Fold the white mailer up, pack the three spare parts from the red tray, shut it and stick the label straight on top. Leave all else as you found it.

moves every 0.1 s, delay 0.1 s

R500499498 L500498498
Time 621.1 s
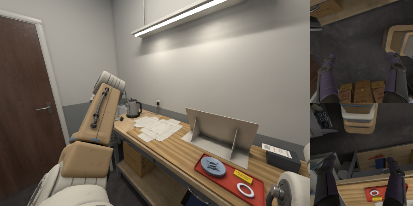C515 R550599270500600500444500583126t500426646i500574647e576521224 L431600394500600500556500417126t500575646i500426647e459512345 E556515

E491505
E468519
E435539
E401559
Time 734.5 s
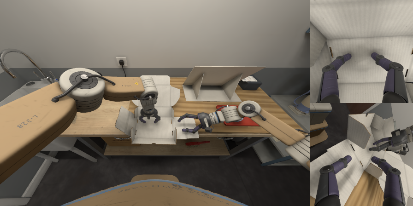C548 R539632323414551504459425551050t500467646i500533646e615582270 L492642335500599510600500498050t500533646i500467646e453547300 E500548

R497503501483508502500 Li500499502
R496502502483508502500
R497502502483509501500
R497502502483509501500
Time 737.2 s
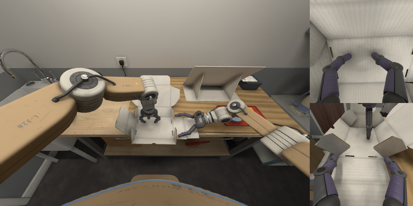C548 R536638328410544501501500600126t500421643i500578643e604585278 L492642335500599510600500498050t500533646i500467646e453547300 E500548

Rt500477483 Lt500501500
Rt500487489
Li500499501
Rt500499499
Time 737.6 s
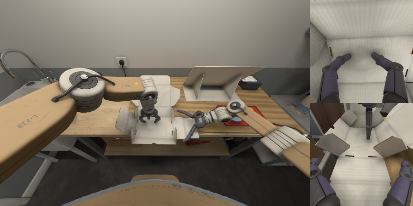C548 R536638328410544501501500600126t500398627i500602629e604585278 L492642335500599510600500498050t500533646i500467646e453547300 E500548

R496501498
R490507498
R486512499 Li500499502
R485513499
R485510499
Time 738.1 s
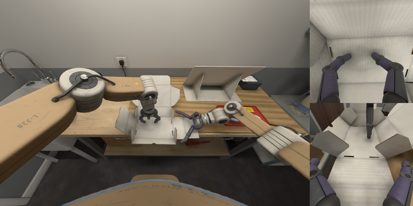C548 R533642327410543501501500600126t500398626i500602629e601586279 L492642335500599510600500498050t500534646i500467646e453547300 E500548

R484505499
R483501498
R483499498 Lt500499500
R487499499
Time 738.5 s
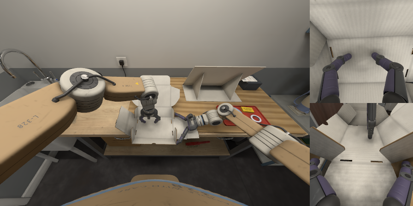C548 R525645327410544501501500600126t500398626i500602629e596588280 L492642335500599510600501498050t500534646i500467647e454547300 E500548

hold
Ri500498501
hold
R498498498
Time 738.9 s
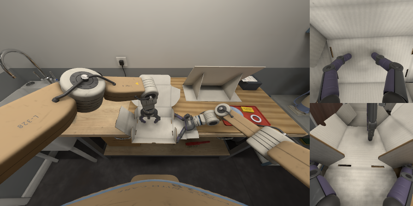C548 R523645328410544501501500600126t500398626i500603628e595588280 L492642335499599510600501498050t500533646i500467647e453547300 E500548

R498497498t500508506i500488509
R498496498t500518511i500475515
R498495498t500525514i500462519
R498494497500500500500t500521511i500465517 Li500499501
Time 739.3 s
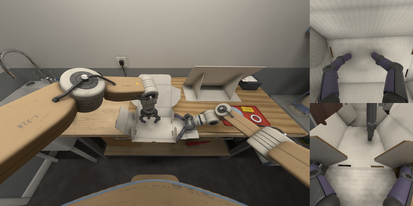C548 R523644328410544501502500600126t500407632i500594635e596588279 L492642335499599510600501498050t500533646i500467647e453547300 E500548

R497494497t500527513i500460512
R496495497t500525511i500461509
R496494497t500525510i500462508 Lt500501500
R497493498t500526510i500464508
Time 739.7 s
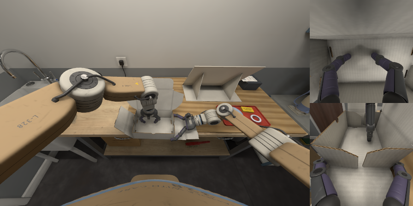C548 R524643328410544502502501600126t500416638i500579641e597589278 L492642335499599511600501498051t500533646i500466647e453547300 E500548

R497493499 Li500501501
R498492499t500523509i500468508
Rt500521508i500472508 Lt500501501
Rt500517507i500477507 Li500502500
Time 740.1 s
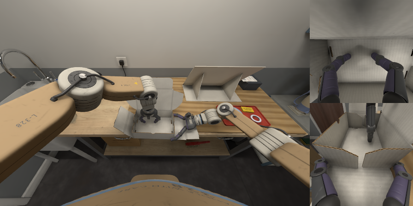C548 R524642328410544501502501600126t500416639i500579641e597588278 L492642335500599511600500498051t500533645i500465647e452547300 E500548

R498495500t500520508i500474508 Lt500502501
Rt500525508i500466508
R498495500502500500500t500526509i500464509 Lt500503501i500503500
Li500504500
